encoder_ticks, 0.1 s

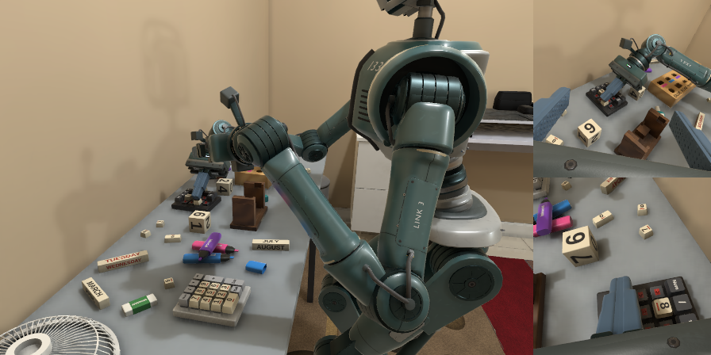R joints 42 10 -34 74 -109 73 -55, 543 28 48, 9 78 -62, 99 -11 1, 0. L joints 5 31 16 134 -96 75 -25, 407 185 224, 54 -78 -30, -82 -57 0, 110. Torso joints 337. Base. Camera 183 864 426, 19 -92 -35, -98 -20 0
2521,2165,1662,2895,812,2882,1426,0,2104,2396,2230,3569,952,2906,1759,110,337,0,0,2048

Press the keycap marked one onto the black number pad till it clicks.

2518,2163,1655,2881,803,2884,1423,0,2109,2397,2227,3566,951,2906,1762,110,336,0,0,2048
